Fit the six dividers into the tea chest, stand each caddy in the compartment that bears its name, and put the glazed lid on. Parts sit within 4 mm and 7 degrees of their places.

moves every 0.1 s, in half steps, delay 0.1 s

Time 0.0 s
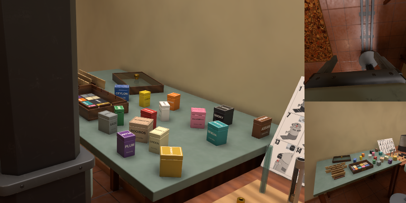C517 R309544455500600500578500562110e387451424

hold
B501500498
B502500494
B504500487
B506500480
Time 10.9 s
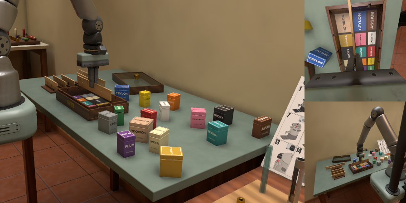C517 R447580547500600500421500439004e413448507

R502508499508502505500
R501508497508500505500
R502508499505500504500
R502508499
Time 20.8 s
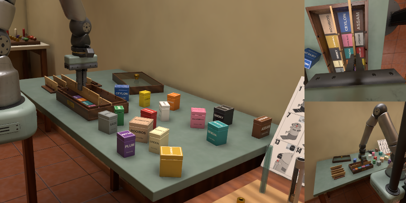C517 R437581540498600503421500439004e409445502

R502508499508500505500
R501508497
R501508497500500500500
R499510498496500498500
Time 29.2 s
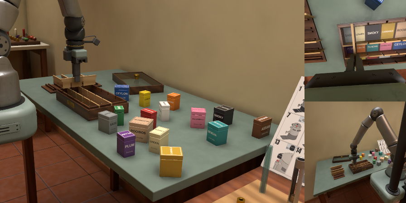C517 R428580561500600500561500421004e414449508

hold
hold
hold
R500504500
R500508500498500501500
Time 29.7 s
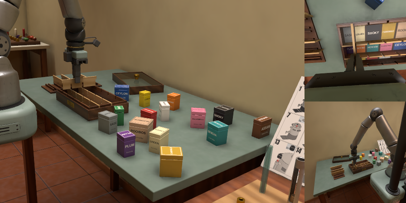C517 R428580561500600500561500421004e414449508

R500508500
R501506502
R504504502
R505504504
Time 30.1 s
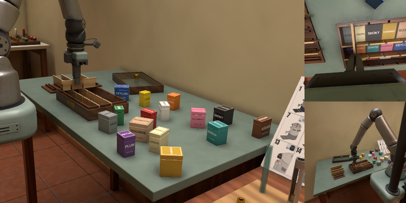C517 R428581561499600499561500421004e415450509

R505502504
R504502502502500499500
R501506502
R500510500503500498500
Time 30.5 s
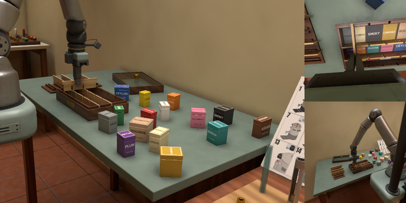C517 R428582562499600499561500421004e415451510

R499512498
R499512498
R500510500
R500510500
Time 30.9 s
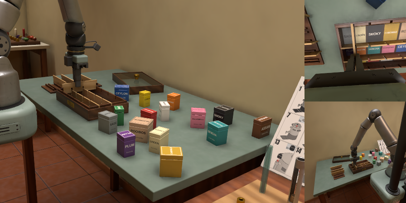C517 R428585562500600500561500421004e415452511

R500510500
R500508500
R502504496
R503502493
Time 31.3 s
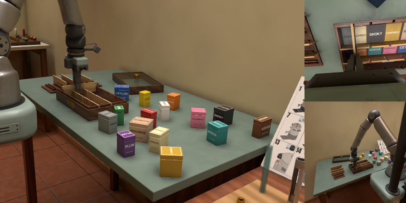C517 R428587562500600500561500421004e416453513

R504504495
R502502496
R501504497
R500508500
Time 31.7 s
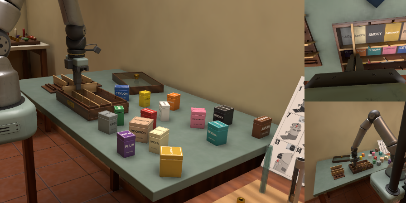C517 R429587561500600501561501421004e416453512

R500510500
R500508500
R498504501
R496504505
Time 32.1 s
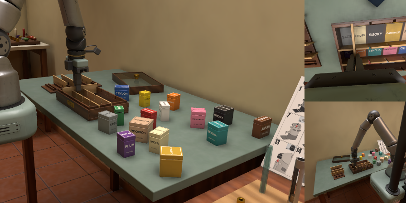C517 R429588561500600500561500421004e416453513

R494504506
R496506505500500500500
R498506504
R498508501
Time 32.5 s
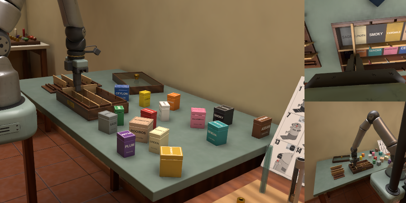C517 R428589561500600500561500421004e416454514

R500510500
R500510500
R500508500
hold
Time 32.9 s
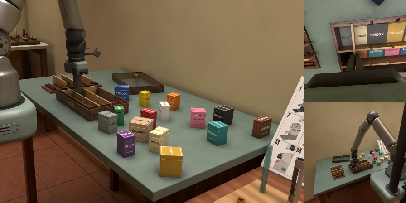C517 R428591561500600500561500421004e417455515

R500502500
hold
hold
R500500500500500500512
hold
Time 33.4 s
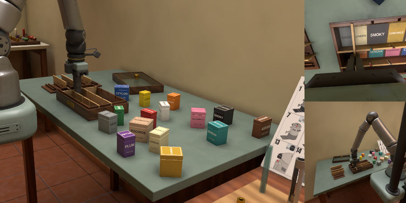C517 R428591561500600500561500421004e417455516

hold
hold
hold
R500492500
R500480500
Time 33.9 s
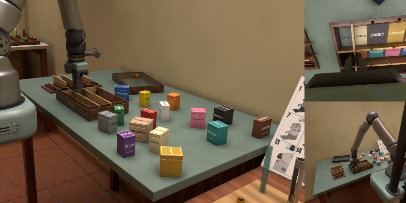C517 R428591561500600500561500421016e417455516

R500458500
R499436503500498500504
R493438511500486500500
R483456525500472500500
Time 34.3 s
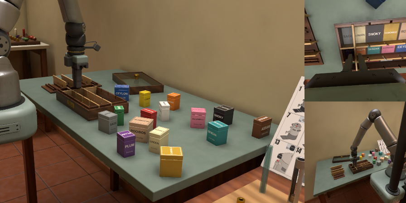C517 R428582561500600500561500421016e415450510

R469478545500452500500
R456492562500432500500e511518526
R449500574498420501500
R447502578500414500500
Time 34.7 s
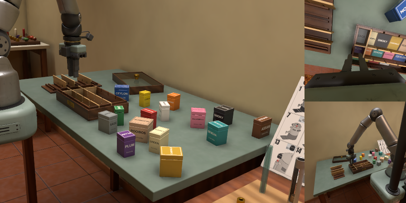C517 R422576571500600500585500448020e415451510

R445502579500412500500
R445500579500412500500
R448502575500416500500
R452502570502422499500
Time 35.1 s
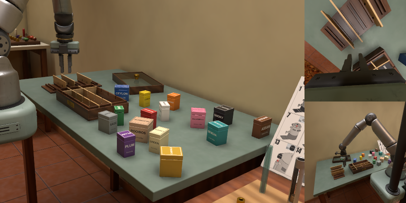C517 R410576588500600500599500513020e417459520

R461514555502440499500
R475528536500460500500
R488532519500478500500
R495524508
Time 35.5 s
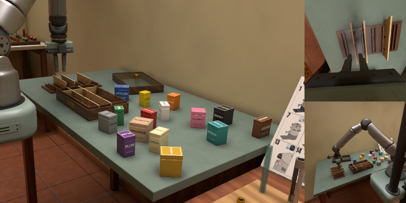C517 R401579600501600500582500557020e418468529

R500512500
hold
R500502500
hold
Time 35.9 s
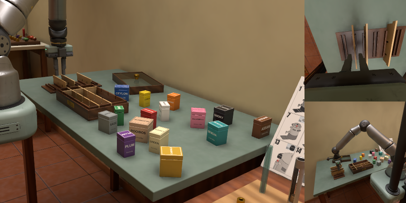C517 R401583601501600500580500560020e418470531

hold
R502510499
R502528499
R500538500
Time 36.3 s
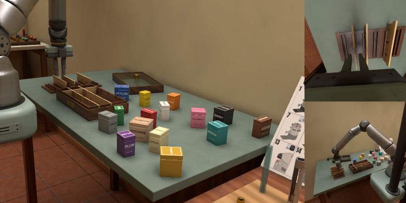C517 R401584601501600500580500559020e418470532

R499538498
R499528498501498502500
R500514500501498502480
R500504500500500500500
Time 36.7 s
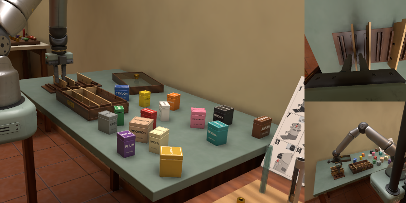C517 R400591601500600500580500560020e418474534

hold
hold
hold
hold
hold
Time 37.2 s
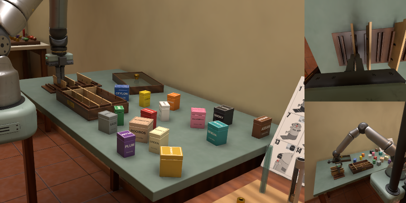C517 R400592601500600500580500560004e418474535

R500490500
R500476500
R502450499500502500500
R504426495500504500500
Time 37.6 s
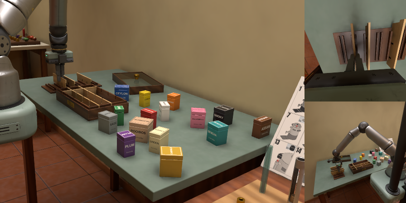C517 R401588601500600500580500560004e418473534

R514432477500520500500
R529458456500540500500
R548480433498562501500
R565494411498582501500
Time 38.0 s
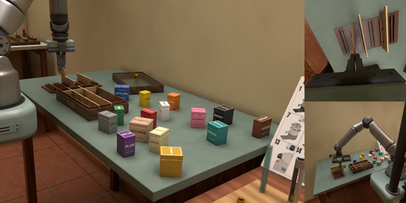C517 R405576594500600501592500540004e417463525

R572498399500594500500
R573500394500596500500
R571500395498596501500
R572500396498596501500
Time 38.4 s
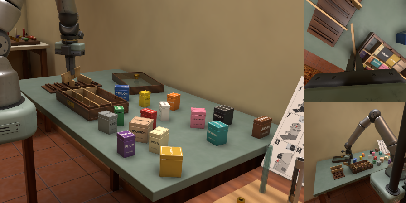C517 R421576571500600501595500470004e417452511

R561504413500580500500
R548512433500562500500
R529520459497538499500
R513522483497516499500
